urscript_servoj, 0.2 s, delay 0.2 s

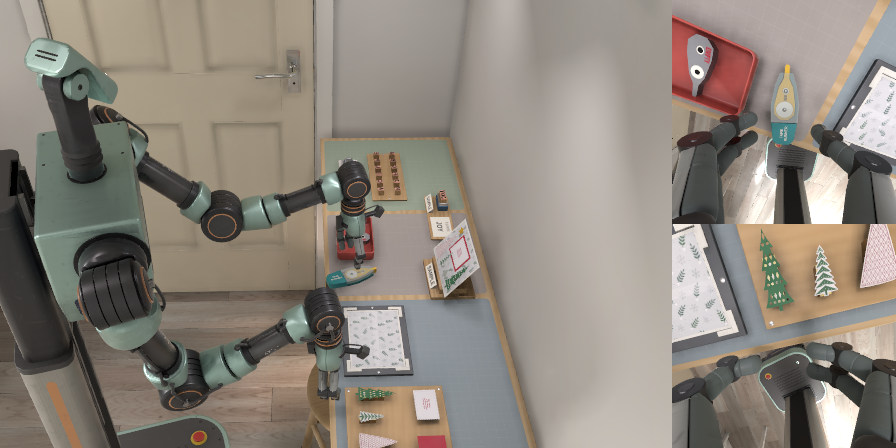R joints 8 -7 111 -8 -113 113, 459 -211 841, 10 -1 -100, -44 -90 -4, 43, tips 0 -30 129, 12 29 130, -12 30 130. L joints 40 -13 66 -10 -106 99, 608 132 870, 1 0 -100, 7 -100 0, 59, tips 0 39 146, 12 -37 147, -12 -37 147. Torso joints 712. Base. Camera 176 -1094 2111, 23 72 -66, 96 -29 1
servoj([0.1339, -0.1240, 1.9406, -0.1439, -1.9698, 1.9737]) # right
rq_move(169) # right
set_thumb([0.000, -0.030, 0.129]) # right
set_index([0.012, 0.029, 0.130]) # right
set_middle([-0.012, 0.030, 0.130]) # right
servoj([0.7009, -0.2223, 1.1590, -0.1750, -1.8564, 1.7292]) # left
rq_move(137) # left
set_thumb([0.000, 0.039, 0.146]) # left
set_index([0.012, -0.037, 0.147]) # left
set_middle([-0.012, -0.037, 0.147]) # left
set_torso([0.712])
set_base([0.000, 0.000, 0.0000])

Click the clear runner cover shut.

servoj([0.1343, -0.1235, 1.9389, -0.1432, -1.9687, 1.9742]) # right
set_middle([-0.012, 0.029, 0.130]) # right
servoj([0.6809, -0.2329, 1.2251, -0.1901, -1.9076, 1.7191]) # left
rq_move(133) # left
set_middle([-0.012, -0.038, 0.147]) # left
